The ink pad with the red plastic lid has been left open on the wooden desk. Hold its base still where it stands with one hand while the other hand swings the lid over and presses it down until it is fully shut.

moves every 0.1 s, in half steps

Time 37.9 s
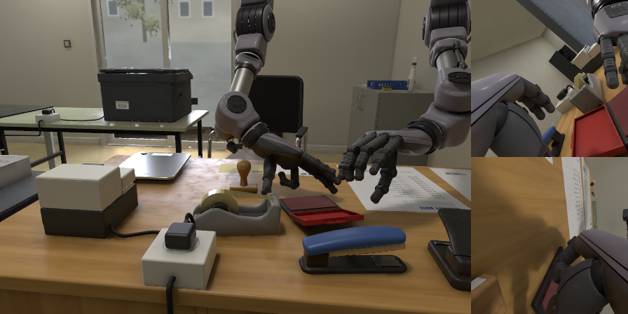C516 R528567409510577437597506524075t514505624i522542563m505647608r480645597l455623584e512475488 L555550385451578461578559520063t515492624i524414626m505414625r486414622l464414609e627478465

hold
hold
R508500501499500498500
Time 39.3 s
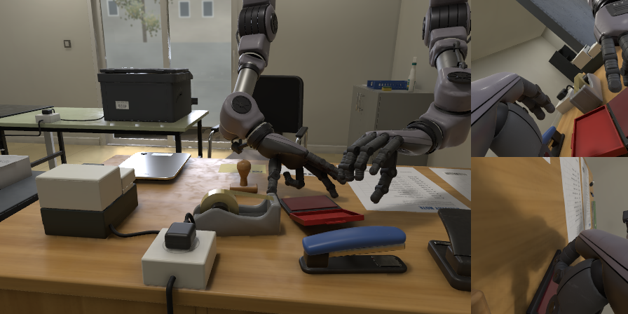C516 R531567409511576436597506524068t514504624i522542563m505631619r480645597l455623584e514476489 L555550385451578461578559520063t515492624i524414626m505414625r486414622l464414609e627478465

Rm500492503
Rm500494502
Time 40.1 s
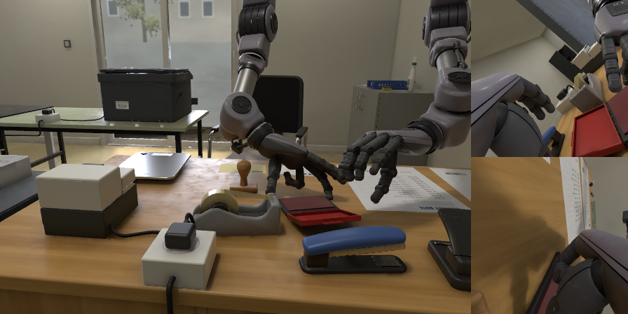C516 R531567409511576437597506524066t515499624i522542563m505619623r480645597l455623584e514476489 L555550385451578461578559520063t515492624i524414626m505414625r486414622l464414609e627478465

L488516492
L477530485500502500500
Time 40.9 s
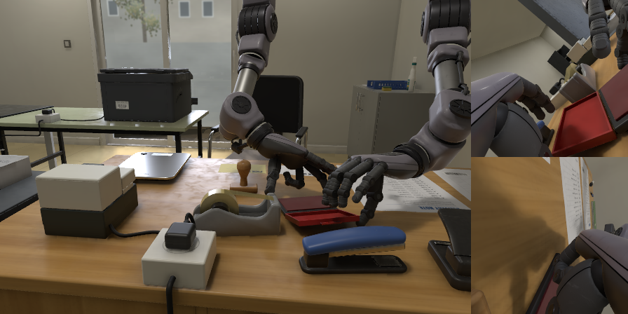C516 R531567409511576437597506524067t515497623i522542563m505618624r480645597l455623584e514476489 L547560380451578461578559520063t515492624i524414626m505414625r486414622l464414609e618477449

L490490500503502500500
L494478502504502499500
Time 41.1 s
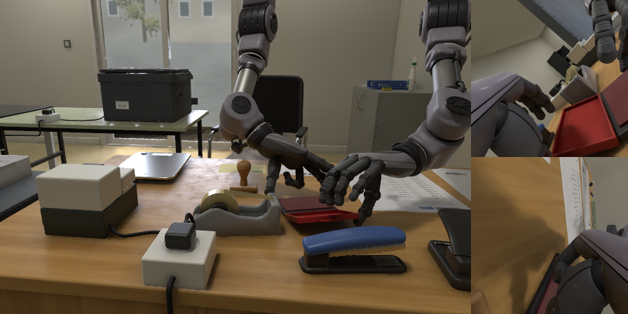C516 R531567409511576437597506524067t515497623i522542563m505617624r480645597l455623584e514476489 L546558380450578462578559520064t515493624i524414626m505414625r486414622l464414609e617477450

L498468507506504498500
L496462511509504498500
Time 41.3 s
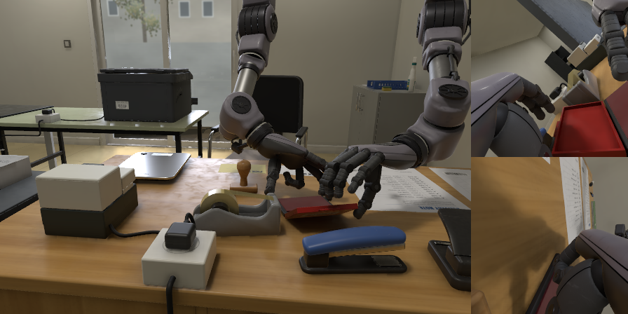C516 R531567409511576437597506524067t515497623i522542563m505617624r480645597l455623584e514475489 L546555381450580465579558520064t515493624i524414626m505414625r486414622l464414609e618478454

L494458518514504499500
L491462523520506502500
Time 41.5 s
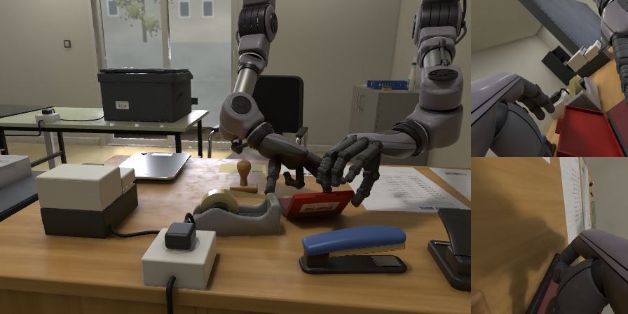C516 R531567409511577437597506524067t515497623i522542563m505617624r480645597l455623584e514475489 L545550383450582471579556522064t515493624i524414626m505414625r486414622l464414609e618478459

L483468530524506501500
L475476533527506501500
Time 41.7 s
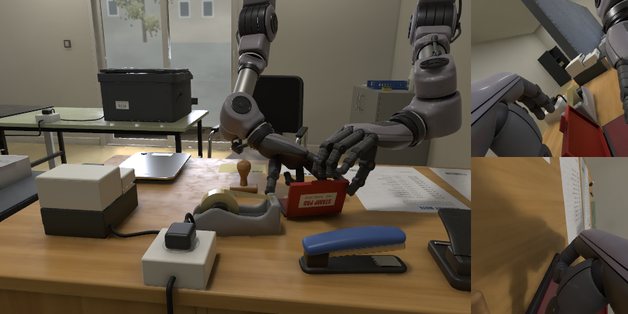C516 R531567409511576437597506524067t515497623i522542563m505617624r480645597l455623584e514475489 L543547387449584480580555526064t515493624i524414626m505414625r486414622l464414609e617478463

L471486537528506503500
L471500534525506503500
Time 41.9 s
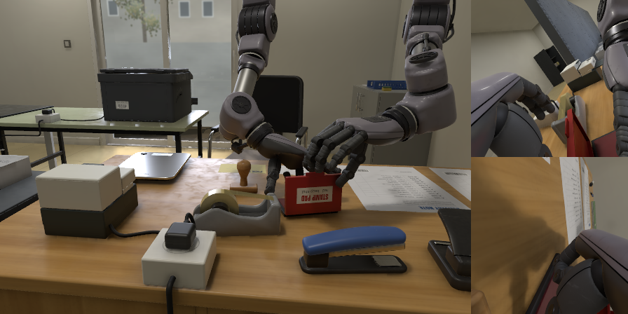C516 R531567409511577437597506524067t515497623i522542563m505617624r480645597l455623584e514475489 L540546392448585490580553529064t515493624i524414626m505414625r486414622l464414609e614478465

L470512533526504500500
L468520527526502500500
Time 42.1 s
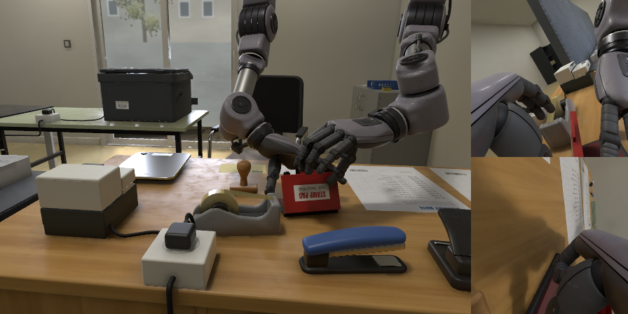C516 R531567409511577437597506524067t515497623i522542563m505617624r480645597l455623584e514476489 L537548395448585499580549533064t515493624i524414626m505414625r486414622l464414609e612478465

L470524520526502500500
L477526513523502499500
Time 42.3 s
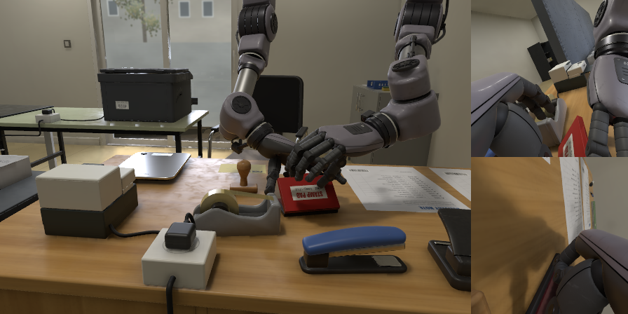C516 R531567409511577437597506524067t515497623i522542563m505617624r480645597l455623584e514476489 L533551397448585508581546537064t515493624i524414626m505414625r486414622l464414609e608478462

L482524510513502497500
L484522508505502496500
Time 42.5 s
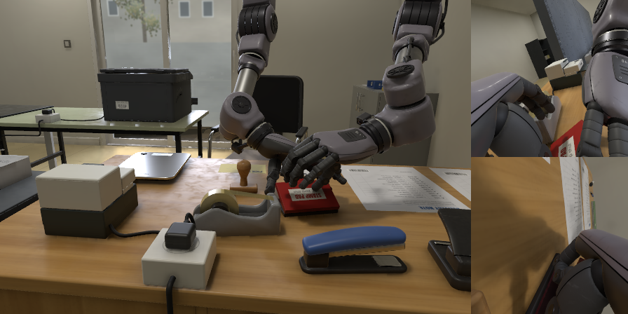C516 R531567409511576437597506524067t515497623i522542563m505617624r480645597l455623584e514476489 L531553399449585512581544538064t515493624i524414626m505414625r486414622l464414609e606477459

L488520507502500496500
L493516504500500497500
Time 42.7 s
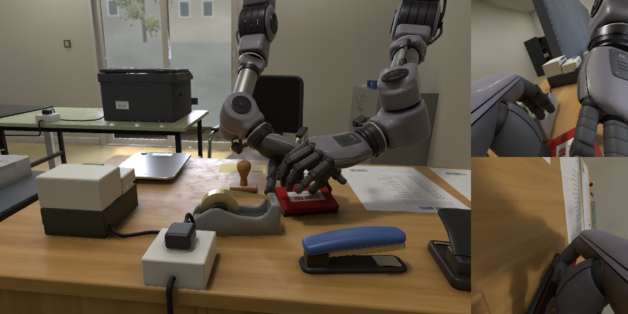C516 R531567409511576437597506524068t515497623i522542563m505617624r480645597l455623584e514475489 L530555399450586512582542539063t515492624i524414626m505414625r486414622l464414609e604477458

L494512502500502497500
L496512501
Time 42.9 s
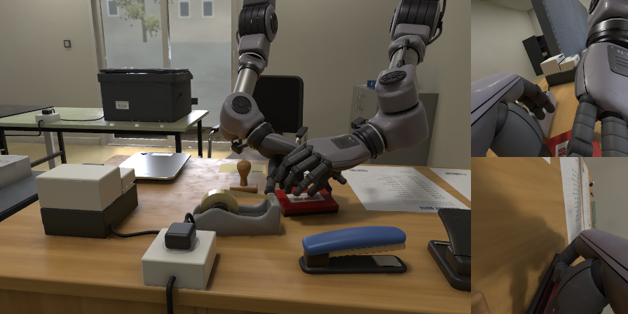C516 R531567409511576436597506524068t515496623i522542563m505617624r480645597l455623584e514475489 L530556399451586513583542538063t516492624i524414626m505414625r486414622l464414609e604477457

L498512501t499501500
L500512500
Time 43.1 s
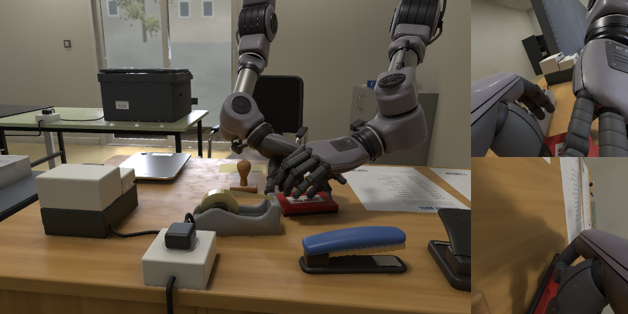C516 R531567409511576437597506524068t515497623i522542563m505617624r480645597l455623584e514475489 L530558400451586513583541538063t516492624i524414626m505414625r486414622l464414609e603477456

L500510500
L500510500
